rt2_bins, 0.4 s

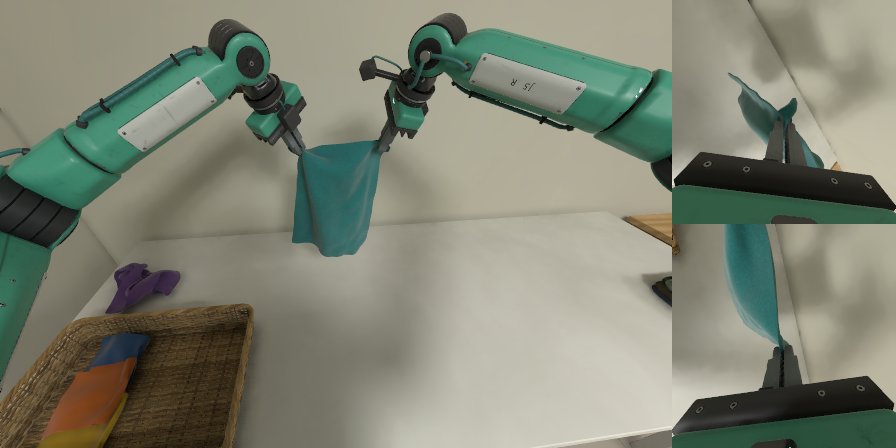R 691 -164 464, 45 20 -87, 89 -4 45, 3. L 692 29 462, 45 -32 -83, 57 -61 54, 4. Base. Head -5 36. Camera 144 -8 645, 80 -7 -59, -9 -100 0

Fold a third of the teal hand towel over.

0 128 128 128 128 128 128 254 128 128 128 128 128 128 255 128 128 128 128 128
